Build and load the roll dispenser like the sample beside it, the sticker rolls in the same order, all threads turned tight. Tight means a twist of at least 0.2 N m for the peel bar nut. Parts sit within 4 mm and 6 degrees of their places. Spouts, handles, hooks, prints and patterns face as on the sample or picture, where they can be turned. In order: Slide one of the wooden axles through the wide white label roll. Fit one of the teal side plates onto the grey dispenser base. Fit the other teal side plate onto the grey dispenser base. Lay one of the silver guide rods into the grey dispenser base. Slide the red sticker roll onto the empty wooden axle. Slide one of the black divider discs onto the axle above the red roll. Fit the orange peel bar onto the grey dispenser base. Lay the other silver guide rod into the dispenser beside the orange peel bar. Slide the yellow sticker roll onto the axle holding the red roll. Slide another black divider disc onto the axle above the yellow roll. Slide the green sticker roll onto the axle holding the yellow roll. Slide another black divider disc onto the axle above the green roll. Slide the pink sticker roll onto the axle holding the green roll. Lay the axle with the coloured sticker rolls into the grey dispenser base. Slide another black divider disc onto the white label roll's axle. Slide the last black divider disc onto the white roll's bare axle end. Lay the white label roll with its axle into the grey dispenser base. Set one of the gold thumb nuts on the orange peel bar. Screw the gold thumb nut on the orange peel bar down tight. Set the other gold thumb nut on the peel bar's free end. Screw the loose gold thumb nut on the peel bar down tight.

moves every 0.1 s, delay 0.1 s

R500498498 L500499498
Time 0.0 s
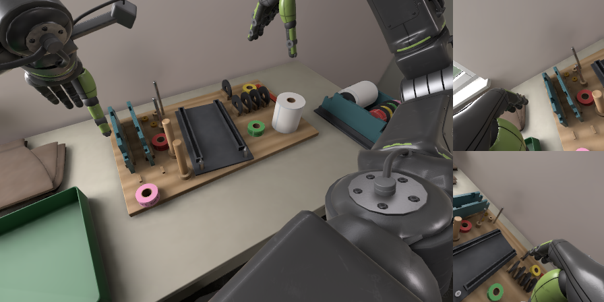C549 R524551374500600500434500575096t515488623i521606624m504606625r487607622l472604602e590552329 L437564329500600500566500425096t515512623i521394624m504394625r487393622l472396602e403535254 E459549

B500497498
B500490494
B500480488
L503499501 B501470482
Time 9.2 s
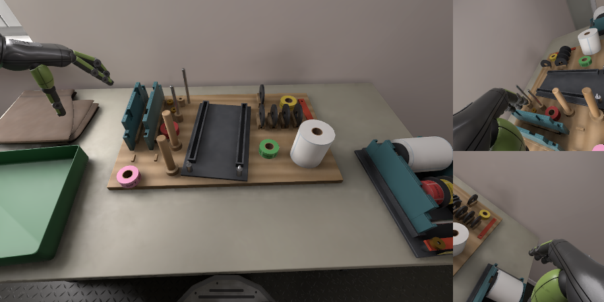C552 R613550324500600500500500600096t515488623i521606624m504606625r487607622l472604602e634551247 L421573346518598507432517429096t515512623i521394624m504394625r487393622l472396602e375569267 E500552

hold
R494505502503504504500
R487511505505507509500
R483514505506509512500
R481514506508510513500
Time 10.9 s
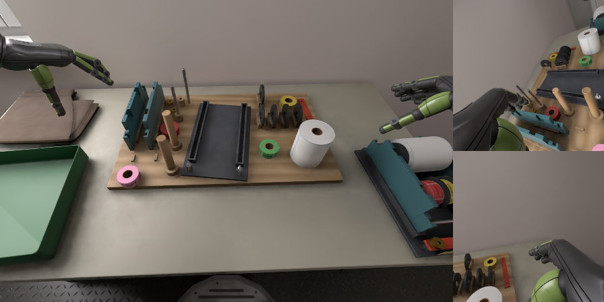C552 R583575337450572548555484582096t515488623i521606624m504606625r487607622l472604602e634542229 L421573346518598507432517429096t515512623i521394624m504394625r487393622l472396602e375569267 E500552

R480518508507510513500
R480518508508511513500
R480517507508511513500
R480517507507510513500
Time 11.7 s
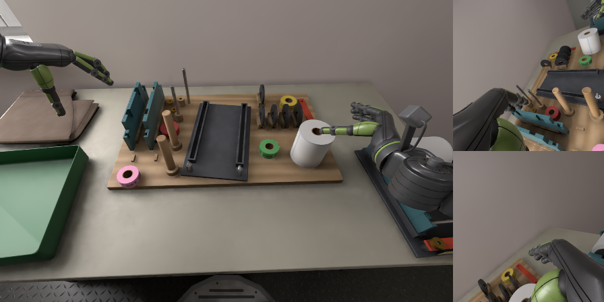C552 R565590344447538576581496559096t515488623i521606624m504606625r487607622l472604602e631566253 L421573346518598507432517429096t515512623i521394624m504394625r487393622l472396602e375569267 E500552

R490508503504505506500
L500499499
hold
hold
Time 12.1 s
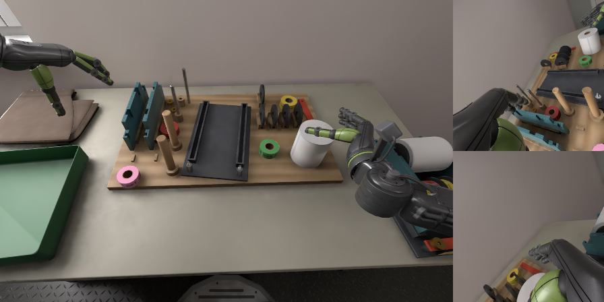C552 R561592346449530581585500553096t515488623i521606624m504606625r487607622l472604602e629571257 L421573346518598507432517429096t515512623i521394624m504394625r487393622l472396602e375569267 E500552

hold
R500498499
R500498498
R500498498
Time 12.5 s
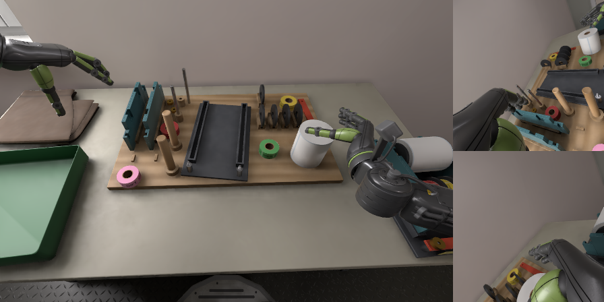C552 R561592346449531580584500554096t515488623i521606624m504606625r487607622l472604602e629571257 L421573346518598507432517429096t515512623i521394624m504394625r487393622l472396602e375569267 E500552

hold
hold
R499493499
R498487498
R498484497
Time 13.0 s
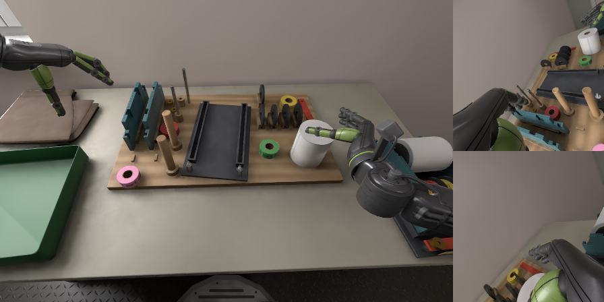C552 R561590345449531580584500554096t515488623i521606624m504606625r487607622l472604602e629570257 L421573346518598507432517429096t515512623i521394624m504394625r487393622l472396602e375569267 E500552

R499486497
R500491498
R500496499
hold
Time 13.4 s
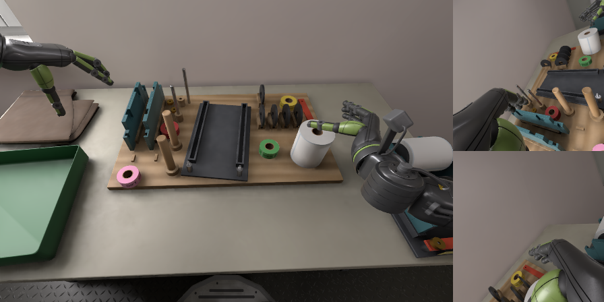C552 R561586345449531580584500554096t515488623i521606624m504606625r487607622l472604602e629569257 L421573346518598507432517429096t515512623i521394624m504394625r487393622l472396602e375569267 E500552

hold
R502501501500492500500
R504504503500484501500
R507510502500483501500
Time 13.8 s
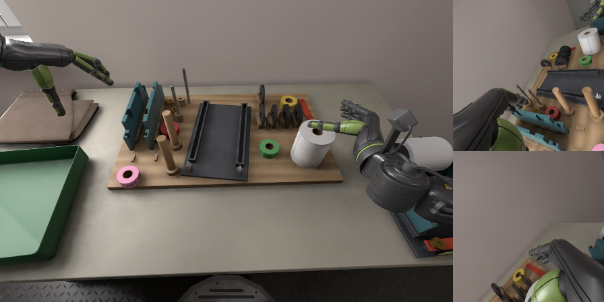C552 R561587346440530574578500563096t515488623i521606624m504606625r487607622l472604602e632565252 L421573346518598507432517429096t515512623i521394624m504394625r487393622l472396602e375569267 E500552

R506515501500485500500
R503512500500490500500
R501505500e501501495
Re500503498
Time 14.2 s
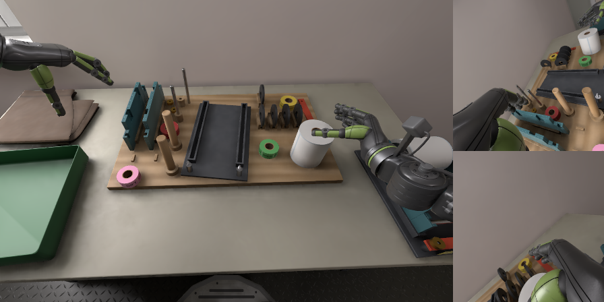C552 R561591346429530564567501574096t515488623i521606624m504606625r487607622l472604602e633561248 L421573346518598507432517429096t515512623i521394624m504394625r487393622l472396602e375569267 E500552

hold
hold
R500506500
R500515501e497515500
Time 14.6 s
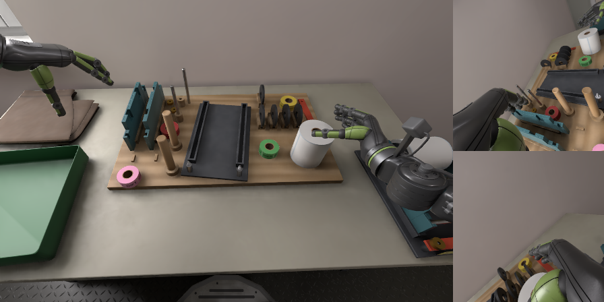C552 R562593346430530564568501574096t515488623i521606624m504606625r487607622l472604602e633563248 L421573346518598507432517429096t515512623i521394624m504394625r487393622l472396602e375569267 E500552

R499524502e495525499
R498529502e494528499
R498528502500500500500e493526499
R498526502e493524498
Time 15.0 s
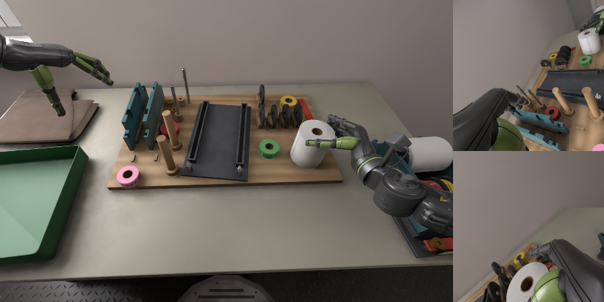C552 R561604347430530564568501574096t515488623i521606624m504606625r487607622l472604602e630574247 L421573346518598507432517429096t515512623i521394624m504394625r487393622l472396602e375569267 E500552

R498523501e493522497
R498521501e493520497
R499517501e494516497
R499513500e495512498
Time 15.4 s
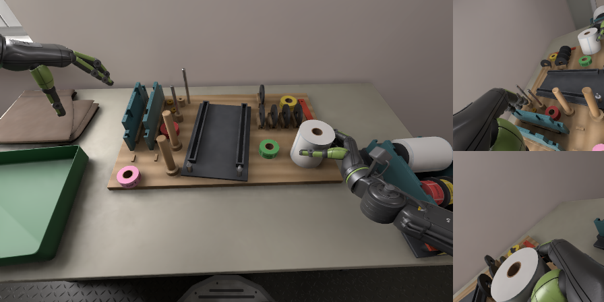C552 R560614348430530564568501574096t515488623i521606624m504606625r487607622l472604602e627582246 L421574346518598507432517429096t515512623i521394624m504394625r487393622l472396602e375569267 E500552

R499507499e497507498
hold
R500499500
hold
Rt500504501i500496501m500495500r500495500l500497502
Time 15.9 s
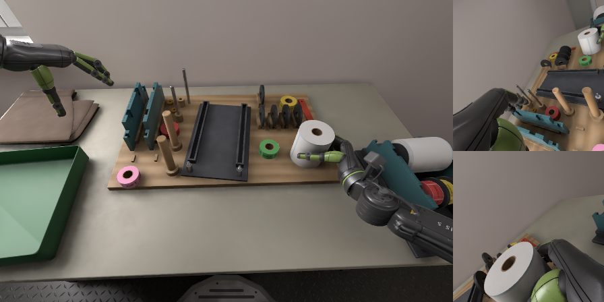C552 R560616348430530564568501573096t515488623i521606624m504606625r487607622l472604602e626584245 L421574346518598507432517429096t515512623i521394624m504394625r487393622l472396602e375569267 E500552

Ri500495501
Ri500494501m500495500r500495500l500497502
Rt500507500i500499500m500495500r500495500l500496502
Rm500495500r500495500
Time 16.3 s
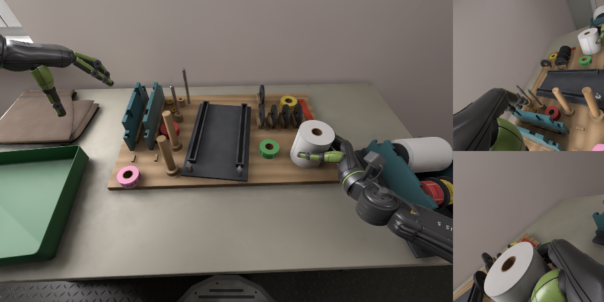C552 R560616348430530564568501573094t515492624i521601625m504601625r488601622l472601604e626585245 L421574346518598507432517429096t515512623i521394624m504394625r487393622l472396602e375569267 E500552

Rt500504500m500495500r500495500l500497501
Ri500499500m500499500r500499500l500498501
Rt500514502i500492502m500498500r500499500l500497502
Rt501527501i500486502m500495500r500497500
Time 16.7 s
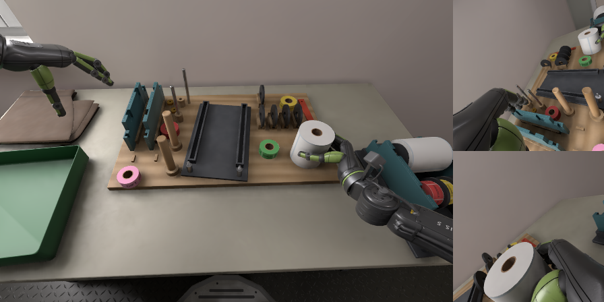C552 R560616348430530564568501574088t515496624i521600625m504598625r487598621l472597606e626584245 L421574346518598507432517429096t515512623i521394624m504394625r487393622l472396602e375569267 E500552

Rt501537499i499482502m500491500r500495501
Rr500494501
Rt501536498m500489500
Ri500484502l500501500
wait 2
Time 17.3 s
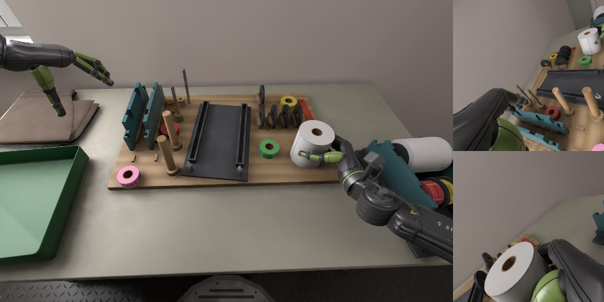C552 R560616348430530564568501574084t515498624i521597626m504597625r487598622l472594608e626584246 L421574346518598507432517429096t515512623i521394624m504394625r487393622l472396602e375569267 E500552

hold
R501498499
R501492499
R500483500e502497498
R497474501499500497500e502495501
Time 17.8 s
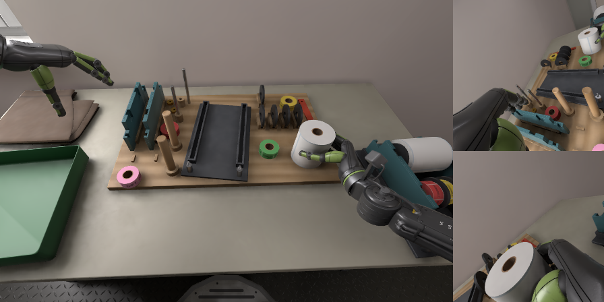C552 R560613348430530565568501573084t513498624i520597626m503597625r487598622l472594607e627584245 L421574346518598507432517429096t515512623i521394624m504394625r487393622l472396602e375569266 E500552

R495471501498499494500e503491506
R492473503497499489500t504535498
R488481505495499485500
R486483505494499483500
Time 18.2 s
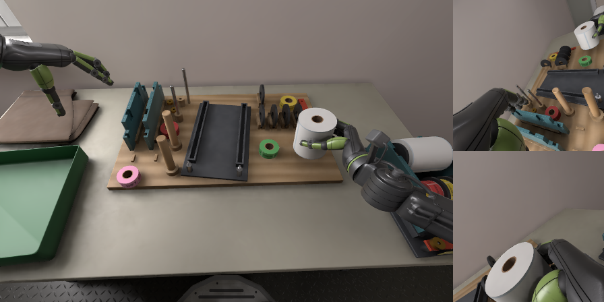C552 R557604350435544562567495574084t514498624i520597626m503597625r487598622l472594607e627580251 L421573346518598507432517429096t515512623i521394624m504394625r487393622l472396602e375569267 E500552

R486484505494499483500
R486484505494499483500
R485484505494499483500
R486484505494499483500
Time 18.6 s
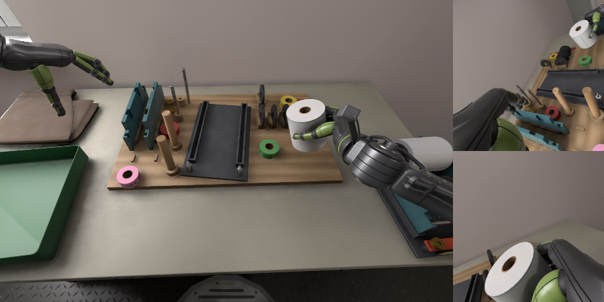C552 R551599352449565556563485576084t515498624i520597626m503597625r487598622l472594607e623582263 L421573346518598507432517429096t515512623i521394624m504394625r487393622l472396602e375568267 E500552

R486484505494498483500e483499535
R486484506494499483500e481497537
R486484506494499483500e477496538
R485485505494499483500e476494537
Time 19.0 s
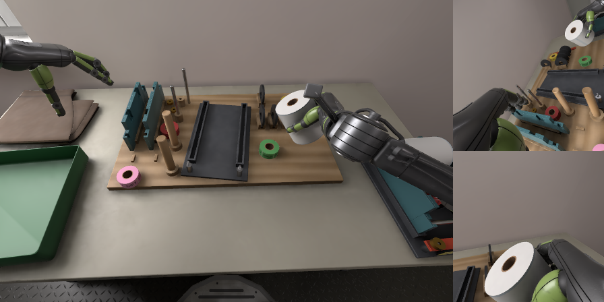C552 R546594355467581548557477579084t515498624i520597626m504597625r487598622l472594607e614582278 L421573346518598507432517429096t515512623i521394624m504394625r487393622l472396602e375568266 E500552

R486485505494499483500e476487536
R486485505494499483500e475483534
R486484506494499483500e473484532
R486485506494499483500e472484530
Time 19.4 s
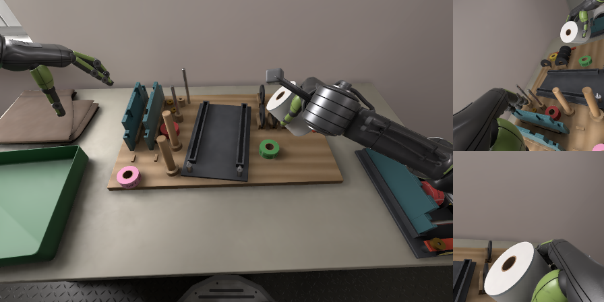C552 R540589357489591540549470582084t516498624i520597626m504597625r487598622l472594607e603576293 L421574346518598507432517429096t515512623i521394624m504394625r487393622l472396602e375569266 E500552

R486486505494499483500e470483528
R486486505494499483500e471482525
R485486506494499483500e469481523
R485486506494499483500t500535498e471480520
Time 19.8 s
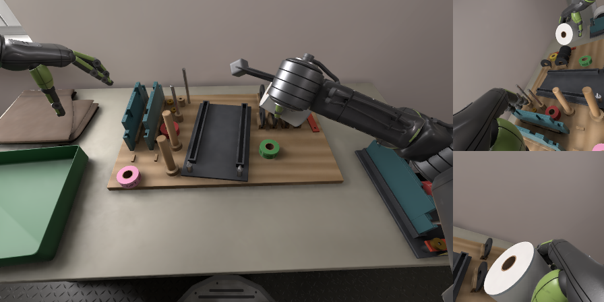C552 R534584360513594531539467586084t517498624i520597626m504597625r487597622l472594607e590568304 L421573346518598507432517429096t515512623i521394624m504394625r487393622l472396602e375568266 E500552

R485486505494499483500e473470518
R486486505494499483500e474459516
R488486505495500484500t498535498e475454513
R493490503497500490500e484469506
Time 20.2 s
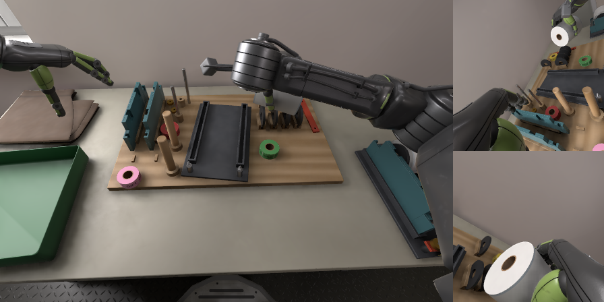C552 R530580362534591524530466589084t517498624i521597626m504597625r487597622l472594607e582558309 L422574346518598507432517429096t515512623i521394624m504394625r487393622l472396602e375568266 E500552

hold
hold
L502498499500500500500
hold
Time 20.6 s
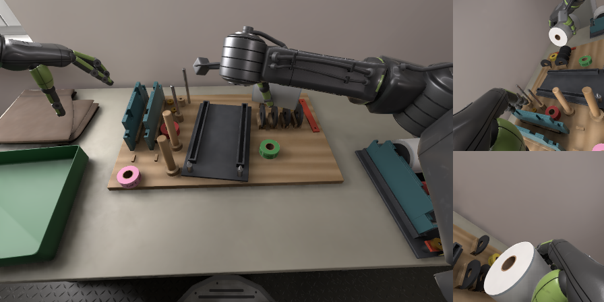C552 R529579362539589522528465589084t516498624i521597626m504597625r487597622l472594607e578550311 L422573346518598507432517429096t515512623i521394624m504394625r487393622l472396602e375568266 E500552

hold
hold
Li501500500r500507501l500501501
Li502500500m501500500r500533498l502518507
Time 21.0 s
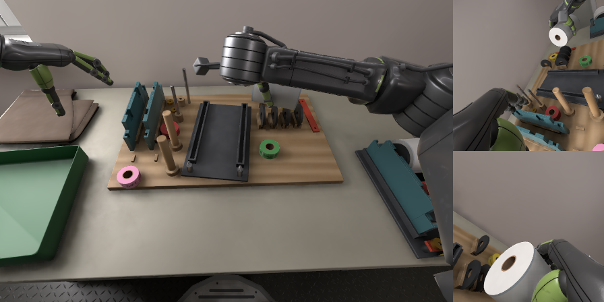C552 R529579362539589522528465589084t516498624i521597626m504597625r487597622l472594607e578550311 L422573346518598507432517429096t515512623i521394624m504394625r487395622l472396602e376568266 E500552

Rt497535498r501495500 Lm502500500r502561474l505549500
Li502500500r502555453l507562474
Lr504530452l505543454
Lr502507473
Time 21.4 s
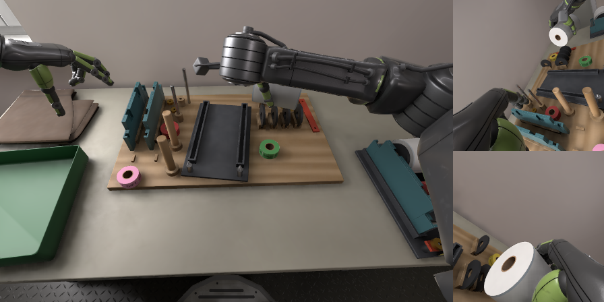C552 R529579362539589522528465589084t515498624i521597626m504597625r488598621l472594607e578550311 L422573346518598507432517429096t515512623i524395624m506394625r490459579l478461581e376568266 E500552

Ll501500480
Lr500500494
L505500499500499500500t500490501i500514501m500511500l501500496
L512503502499498501500t500488501i500515501m500512500l500500498
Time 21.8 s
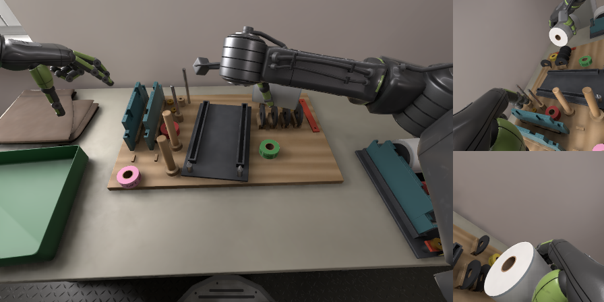C552 R529579362539589522528465589084t515498624i521597626m504597625r488598621l472594607e578550311 L422573346518598507432517429096t515512623i524395625m506394625r490460568l479461561e376568266 E500552

L523507505498495503500t500487501i500513500m500512500
L536511509498492505500t500488500i500511500m500512500
L545514511497491506500t500487500i500512500m500512500
L549516512497490506500t500488500i500512500m500512500
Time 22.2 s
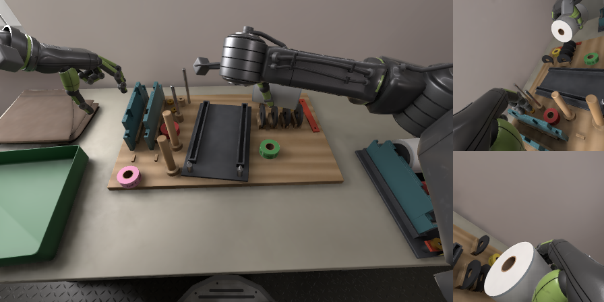C552 R529579362539589522528465589084t515498624i521597626m504597625r488598621l472594607e578550311 L436579350511599504439510421063t515493624i524417626m506413625r490460566l479461560e381571275 E500552

L549516513497490506500t500489500i500505500m500512500
L547516512497490506500t500496500i500505500m500505500
L541513510498491506500t500497500m501505500
L531509507499493504500t500497500
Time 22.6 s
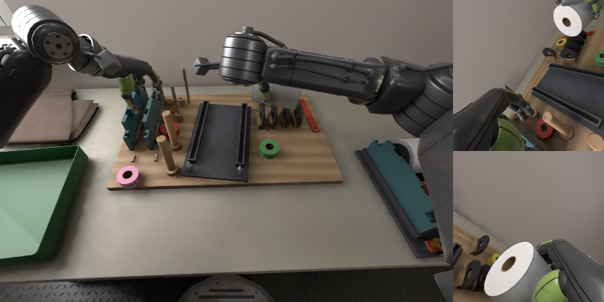C552 R528579362539589522528465589084t515498624i521597626m504597625r488598621l472594607e578550311 L453586355503600500449502414046t515484624i524424626m506423625r490460566l479461560e390573285 E500552

R500497498 L519505504499496502500t500499500m500501500
L508502501t500493499i499504499m500504499r500500499l500500499
Lt500498500i500501500m500502500r500499500l501500500
Li500499500m500501500
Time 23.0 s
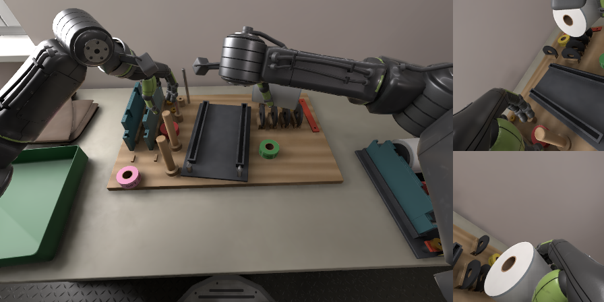C552 R528579362539589522528465589084t515498624i521597626m504597625r488598621l472594607e577550311 L459588357500600499454499411037t515479624i523428625m506427625r490460565l479461559e397574292 E500552

Lm500498500r500500501l500500501
Lt500501500i500499500m500499500
hold
Rt500535498i500485502r500493501 L501497498
hold
